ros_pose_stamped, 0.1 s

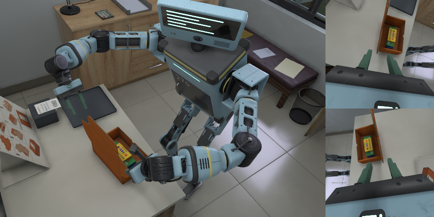R 623 -187 230, 0 64 -77, 100 0 0, 44. L 624 193 227, 1 -64 -77, -100 -1 0, 44. Base. Camera 955 610 1081, -52 -48 -71, -73 68 8
right_pose: {position: {x: 0.6234, y: -0.1873, z: 0.2298}, orientation: {x: -0.664, y: -0.664, z: -0.241, w: 0.243}}
right_gripper: {position: 0.0444}
left_pose: {position: {x: 0.6238, y: 0.1930, z: 0.2272}, orientation: {x: 0.667, y: -0.663, z: 0.242, w: 0.239}}
left_gripper: {position: 0.0439}
base: {forward: 0.0000, left: 0.0000, turn_left: 0.000}

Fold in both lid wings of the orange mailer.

right_pose: {position: {x: 0.6250, y: -0.1722, z: 0.2094}, orientation: {x: -0.678, y: -0.639, z: -0.256, w: 0.256}}
right_gripper: {position: 0.0404}
left_pose: {position: {x: 0.6238, y: 0.1781, z: 0.2079}, orientation: {x: 0.679, y: -0.639, z: 0.262, w: 0.248}}
left_gripper: {position: 0.0399}
